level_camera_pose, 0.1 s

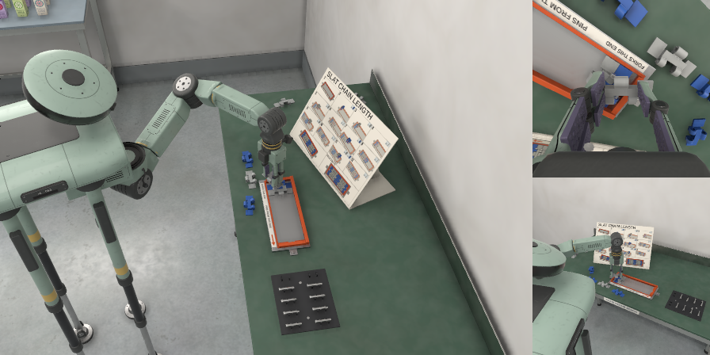R 11 1399 1321, 0 100 0, -66 0 75, 42. Base. Camera 2349, 0 73 68, 100 1 0
R503850580500600500434500575042 B500500500

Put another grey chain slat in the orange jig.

R506850573500600500409500542034
